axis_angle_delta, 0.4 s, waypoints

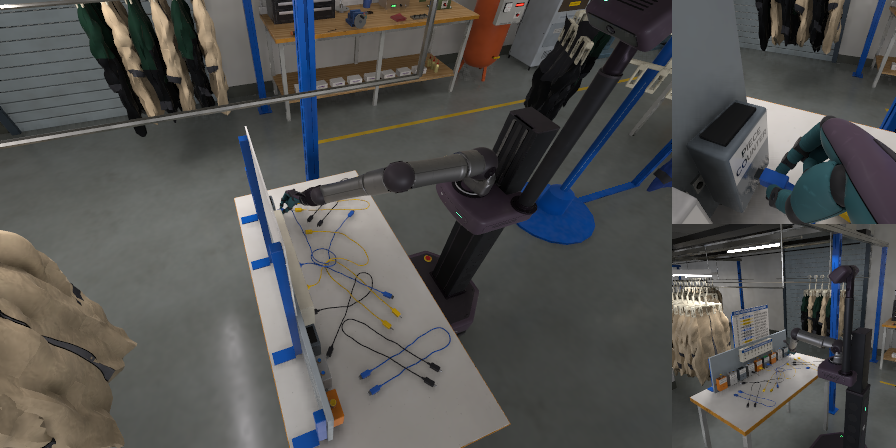R 745 -297 57, 58 -3 -81, 6 -100 8, 3, tips 17 34 124, 16 59 125, 6 45 62, -10 43 56, -22 42 51. Base. Camera 863 679 1087, -23 -61 -76, -94 34 1

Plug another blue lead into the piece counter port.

position: 0.4 0.2 0.0; rotation: 0.00 -0.48 0.88 0.2; gripper: 0.0; thumb: 0.2 1.4 -0.4; index: 0.3 -1.5 -0.6; middle: 0.0 0.0 0.0; ring: 0.0 0.0 0.0; little: 0.0 -0.1 0.0
base: 0.0 0.0 0.0
